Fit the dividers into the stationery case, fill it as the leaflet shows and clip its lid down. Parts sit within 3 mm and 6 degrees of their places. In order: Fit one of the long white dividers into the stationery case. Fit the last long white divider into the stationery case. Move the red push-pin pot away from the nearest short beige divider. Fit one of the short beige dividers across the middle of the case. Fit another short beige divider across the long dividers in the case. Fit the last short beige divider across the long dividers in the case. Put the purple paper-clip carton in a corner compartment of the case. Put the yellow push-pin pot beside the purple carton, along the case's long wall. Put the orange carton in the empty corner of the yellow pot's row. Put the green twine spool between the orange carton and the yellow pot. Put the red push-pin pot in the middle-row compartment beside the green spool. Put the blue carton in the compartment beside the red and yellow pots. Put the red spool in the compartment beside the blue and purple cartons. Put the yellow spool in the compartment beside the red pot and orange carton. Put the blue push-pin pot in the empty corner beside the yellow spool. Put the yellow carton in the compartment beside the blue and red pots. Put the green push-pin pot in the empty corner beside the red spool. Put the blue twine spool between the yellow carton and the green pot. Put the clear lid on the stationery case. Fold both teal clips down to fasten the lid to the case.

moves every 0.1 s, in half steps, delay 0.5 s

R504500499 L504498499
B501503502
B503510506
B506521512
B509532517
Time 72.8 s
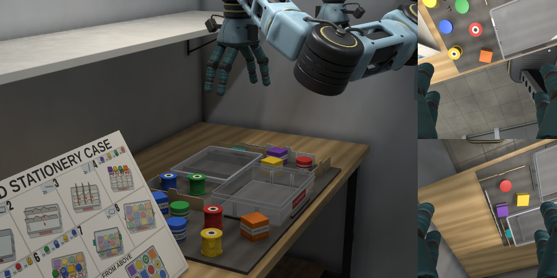C517 R580560632500600500426500433112t519434631i519566631m481566631r481434631e648517667 L515560543500600500574500567111t519566631i519434631m481434631r481566631e549538483

B512541522
B514548527
R498498496 B515554530
B515557531
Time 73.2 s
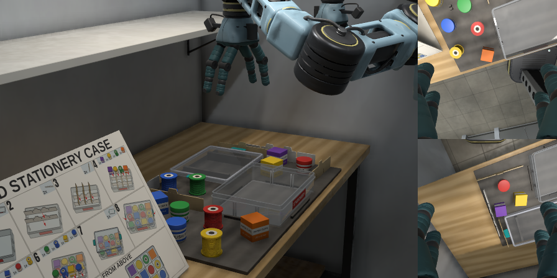C517 R577560630500600500427500431112t519434631i519566631m481566631r481434631e642517665 L513559540500600500573500569111t519566631i519434631m481434631r481566631e547538480

B515557531
B515555531
B515552529
B513547526
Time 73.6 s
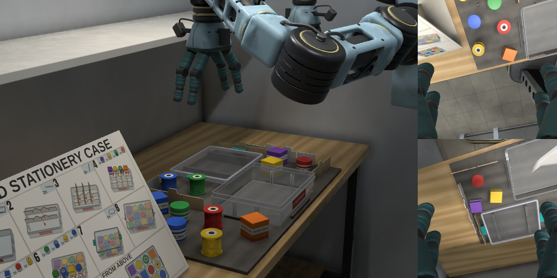C517 R552560614500600500433500426112t519434631i519566631m481566631r481434631e616517654 L495560519500600500567500574111t519566631i519434631m481434631r481566631e535538463

B511539521
B508529516
B506519511
B502509505
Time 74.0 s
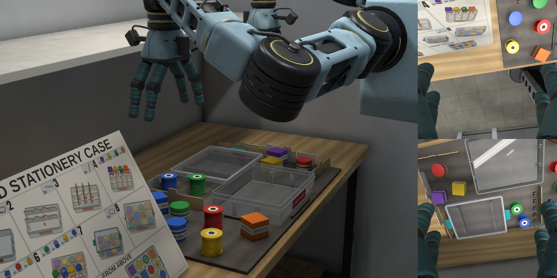C517 R526560593500600500440500420112t519434631i519566631m481566631r481434631e586517639 L478560493501600500561499580111t519566631i519434631m481434631r481566631e523538441

hold
hold
hold
hold
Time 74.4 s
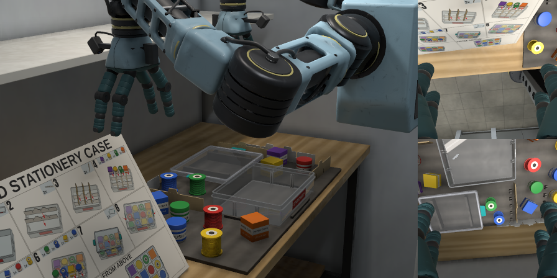C517 R512560580500600500444501417112t519434631i519566631m481566631r481434631e570517630 L469560478501600500556499583111t519566631i519434631m481434631r481566631e516538428

hold
hold
hold
hold
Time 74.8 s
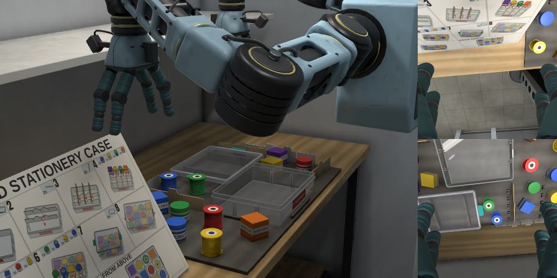C517 R513560580500600500444500417112t519434631i519566631m481566631r481434631e570517629 L470560479500600500556500583111t519566631i519434631m481434631r481566631e516538428

hold
hold
L502502502502502500500
L504504506502506498500
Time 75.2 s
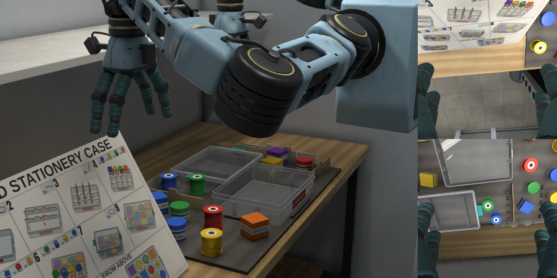C517 R512560580500600500444500417112t519434631i519566631m481566631r481434631e569517629 L469560478501600500556500583111t519566631i519434631m481434631r481566631e516538428

L505504512504508498500
L507506516504510498500e494508506
L509506521506514498500e494512506
L509508523506516498500e489516509
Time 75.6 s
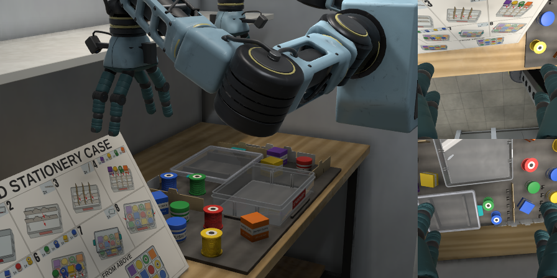C517 R512560580500600500444500417112t519434631i519566631m481566631r481434631e569517629 L469560478500600500556500583111t519566631i519434631m481434631r481566631e516538428

L508508527508520498500e489516509
L510510533510522499500e487516511
L512510539510526499500e487516509
L513510543510528499500e485516511
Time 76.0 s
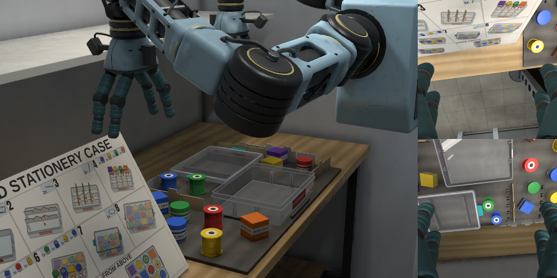C517 R512560580500600500444500417112t519434631i519566631m481566631r481434631e569517629 L470561480502600502561497579111t519566631i519434631m481434631r481566631e516539428

L515510547512532499500e481514517
L515508551512534499500e481514515
L517506555512536499500e479512517
L519504557512538499500e475508521
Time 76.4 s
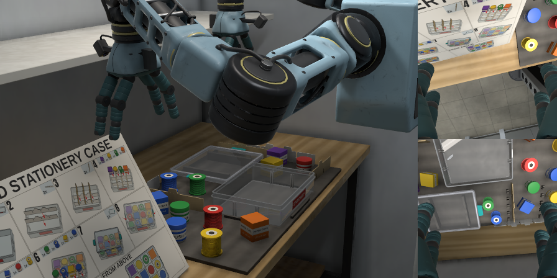C517 R512560580500600500444500417112t519434631i519566631m481566631r481434631e569517629 L471563485503600507569493572111t519566631i519434631m481434631r481566631e514542429

L521502559512542501500e473508524
L522500561510544503500e470506526
L526498562510544503500e473502524
L526496562508546504500e470496526
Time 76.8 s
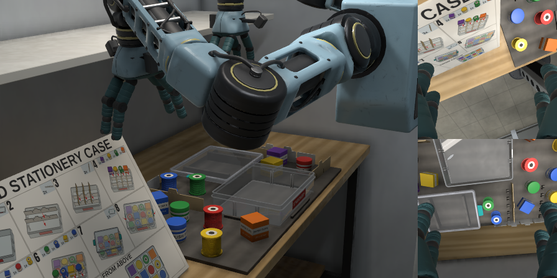C517 R512560580500600500444500417112t519434631i519566631m481566631r481434631e569517629 L473565493506599512581488557111t519566631i519434631m481434631r481566631e511544432

L529494560508546504500e470492526
L527492556506546506500e470488526
L527490552504546506500e470482528
L527490546502544508500e475476525
